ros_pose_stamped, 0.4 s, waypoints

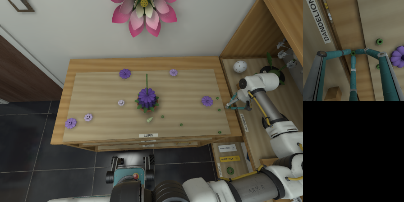R 483 -671 771, 0 0 -100, 69 72 0, 12, tips 0 -14 199, 11 6 199, -10 5 199. Base. Camera 175 -148 1587, 40 -3 -91, -4 -100 2
pose: {position: {x: 0.4826, y: -0.6706, z: 0.7714}, orientation: {x: 0.371, y: 0.929, z: -0.002, w: 0.001}}
gripper: {position: 0.0125}
thumb: {thumb_x: 0.0000, thumb_y: -0.0142, thumb_z: 0.1993}
index: {index_x: 0.0106, index_y: 0.0062, index_z: 0.1990}
middle: {middle_x: -0.0103, middle_y: 0.0051, middle_z: 0.1992}
base: {forward: 0.0000, left: 0.0000, turn_left: 0.000}

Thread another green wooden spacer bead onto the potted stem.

pose: {position: {x: 0.4833, y: -0.6672, z: 0.7916}, orientation: {x: 0.367, y: 0.930, z: 0.000, w: 0.000}}
gripper: {position: 0.0000}
thumb: {thumb_x: 0.0000, thumb_y: -0.0104, thumb_z: 0.1983}
index: {index_x: 0.0067, index_y: 0.0037, index_z: 0.1977}
middle: {middle_x: -0.0053, middle_y: 0.0039, middle_z: 0.1981}
